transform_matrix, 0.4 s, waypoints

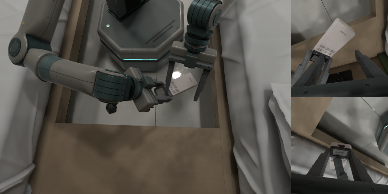R 573 -359 221, 16 57 -80, -96 27 0, 53. L 622 -322 235, 26 -46 -85, 87 50 -1, 90. Camera 751 -549 849, -31 19 -93, 67 74 -7
right matrix: -0.220 -0.962 0.163 0.573 -0.774 0.274 0.571 -0.359 -0.594 0.000 -0.805 0.221; gripper: 0.053
left matrix: -0.431 0.865 0.257 0.622 0.734 0.501 -0.459 -0.322 -0.526 -0.009 -0.851 0.235; gripper: 0.090

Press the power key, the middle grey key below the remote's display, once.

right matrix: -0.216 -0.962 0.166 0.573 -0.767 0.272 0.582 -0.359 -0.605 -0.001 -0.796 0.224; gripper: 0.042
left matrix: -0.429 0.864 0.263 0.622 0.737 0.503 -0.452 -0.322 -0.523 0.000 -0.852 0.275
